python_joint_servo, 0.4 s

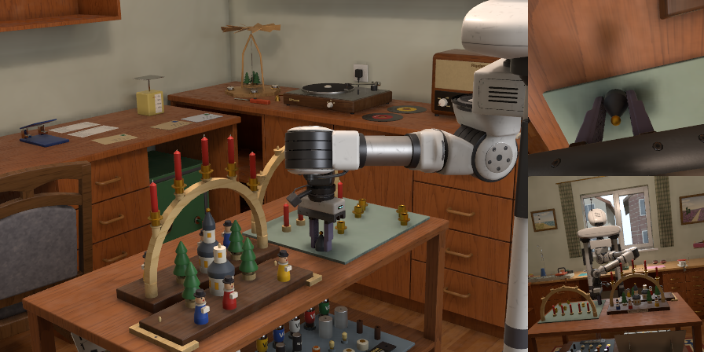R joints -49 97 105 122 93 74 28, 638 -70 22, 0 1 -100, 98 -18 0, 29. Torso joints 635. Base. Camera -143 1484 706, 50 -82 -28, -86 -51 -3
arm.servo_j([-0.853, 1.684, 1.835, 2.132, 1.618, 1.293, 0.482])
arm.gripper.move(0.029)
torso.move(0.635)
base.move(0.000, 0.000, 0.000)

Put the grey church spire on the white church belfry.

arm.servo_j([-0.873, 1.708, 1.802, 2.139, 1.581, 1.308, 0.501])
arm.gripper.move(0.000)
